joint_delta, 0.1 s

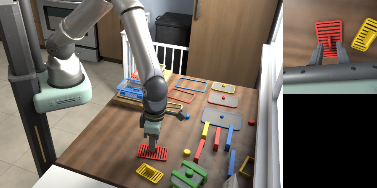R joints 46 42 -27 101 27 43 -54, 254 -484 44, 0 0 -100, -55 -84 0, 30. Torso joints 496. Base. Camera -36 -1087 686, 31 78 -55, 93 -37 1

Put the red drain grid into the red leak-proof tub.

R507514509502508483494500 B500500500
